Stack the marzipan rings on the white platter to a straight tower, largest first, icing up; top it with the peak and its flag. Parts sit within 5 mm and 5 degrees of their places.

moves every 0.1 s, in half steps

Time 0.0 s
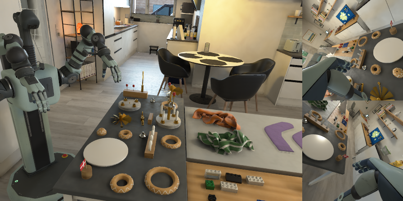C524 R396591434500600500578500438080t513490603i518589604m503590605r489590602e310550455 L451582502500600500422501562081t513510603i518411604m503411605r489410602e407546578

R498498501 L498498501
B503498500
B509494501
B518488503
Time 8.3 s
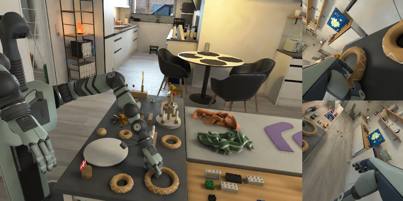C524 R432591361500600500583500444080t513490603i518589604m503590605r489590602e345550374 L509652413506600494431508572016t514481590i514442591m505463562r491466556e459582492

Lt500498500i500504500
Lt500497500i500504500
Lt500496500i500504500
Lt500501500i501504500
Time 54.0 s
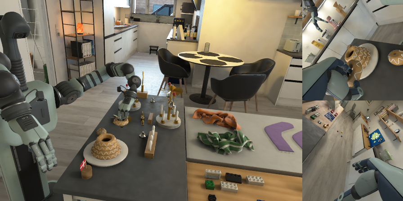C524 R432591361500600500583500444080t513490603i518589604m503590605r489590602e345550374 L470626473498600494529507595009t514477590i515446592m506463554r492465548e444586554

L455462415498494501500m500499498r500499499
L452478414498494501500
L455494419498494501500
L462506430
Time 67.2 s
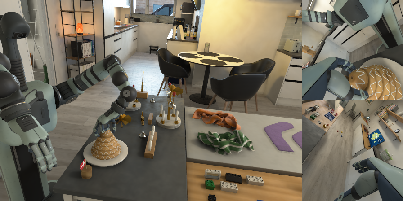C524 R432591361500600500583500444080t513490603i518589604m503590605r489590602e345550374 L457624442500600500589500545055t513495605i520427606m505428605r492466554e452565512

L496456495500504500500t500489500i500511500m500512500
L493446485500510500500t500489500i500511500m500511500
L485456463498518501500t500490500i500511500m500505500
L478478431497528503500t500495500i500506500m500505500
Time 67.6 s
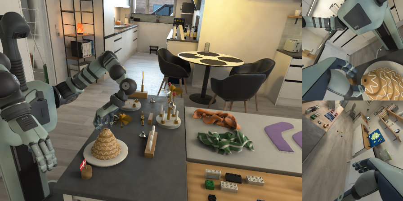C524 R432591361500600500583500444080t513490603i518589604m503590605r489590602e345550374 L455614438499600499592501538029t513482605i520440606m505441605r492466555e447560505

L472498414500536504500t500497500i500504500m500504500
L470510410500538504500t500499499i500503499m500502499
L470514410498536505500t500493499i499504499m500503499r500500499
L471516412498536505500t500500499i500501500m501500500r500500501
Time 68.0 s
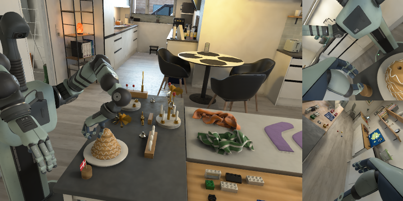C524 R432591360500600500583500444080t513490603i518589604m503590605r489590602e345550374 L449615418495600500599505512021t513478604i520446605m505444605r492466555e443561481

L474520422499534503500t500497500i500501500m500502500r499500500e466544386
L477524434499530503500t500501500i500498500m500500501r500500501e471550408
L483524453499522503500t500498500i500501500m500501500r500500499e485546439
L491522475499514503500t500501500i500499500m500499500r501500500e494536461
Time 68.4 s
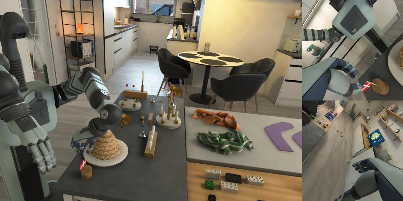C524 R432591360500600500583500444080t513490603i518589604m503590605r489590602e345549374 L444620403493600501599507489019t513476604i520445605m505445605r492466555e437570461

L497516493498508501500
hold
hold
L497498503500500500500r499500500
hold
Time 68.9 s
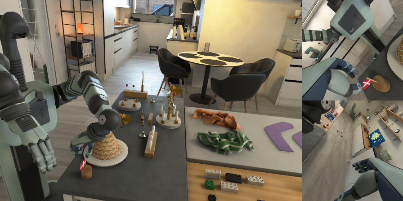C524 R432591360500600500583500444080t513490603i518589604m503590605r489590602e345549374 L444622402493600501599507485020t513477604i520445605m505444605r492466555e436572459

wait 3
L500500504
hold
hold
L499500503
L497510497505502496500
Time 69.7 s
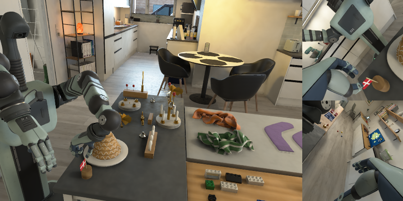C524 R432591360500600500583500444080t513490603i518589604m503590605r489590602e345549374 L444623402493600502599507485020t513477604i520445605m505444605r491466555e436572459

L492524493507502492500
L493532494
L496532500
L500524504500500500500
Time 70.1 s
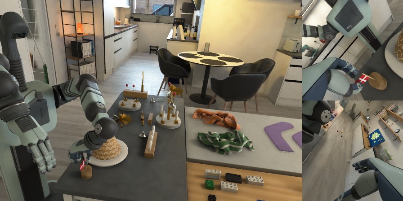C524 R432591360500600500583500444080t513490603i518589604m503590605r489590602e345549374 L443630400496600505599505485020t513477604i520445605m505444605r491466555e435575456

L500516504
hold
hold
hold
Lt500498500i500503500m500503500
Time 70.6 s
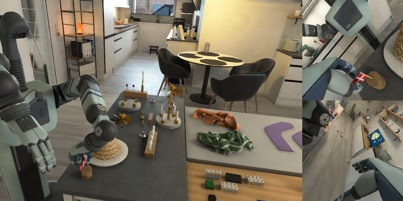C524 R432591360500600500583500444080t513490603i518589604m503590605r489590602e345549374 L443631400496600505599505484020t513477604i520445605m505444605r491466555e435576456

Lt500496500i500504500m500505500
Li500504500
Lt500497500i500504500m500505500
Lt500497500i500504500m500505500
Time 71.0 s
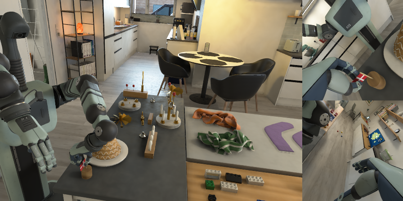C524 R432591360500600500583500444080t513490603i518589604m503590605r489590602e345549374 L443631401496600505599505484012t513474604i520449605m505449605r491466555e435576456

Li500505500m500505500
Lt500497500i500505500m500505500
Lt500497500i500505500m500505500
Lt500497501i500505500m500504500
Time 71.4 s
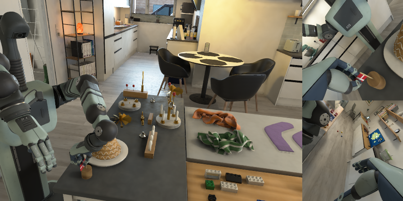C524 R432591360500600500583500444080t513490603i518589604m503590605r489590602e345549374 L443631401496600505599505484003t513470604i520455605m505456605r491466555e435576456

Lt500497501
L500496504t500496500
L500488504t500497499i499502499m500502499
L499478503r500500499
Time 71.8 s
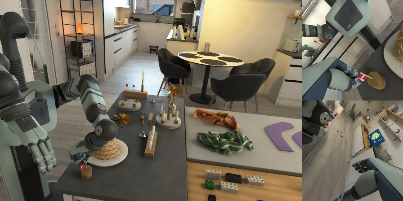C524 R432591360500600500583500444080t513490603i518589604m503590605r489590602e345549374 L443630401496600505599505484000t513469605i520458606m505457606r491466555e435575456

L497466503t500498499
L497458503500498500500r500500498
L501450506500492500500
L503452512500484500500
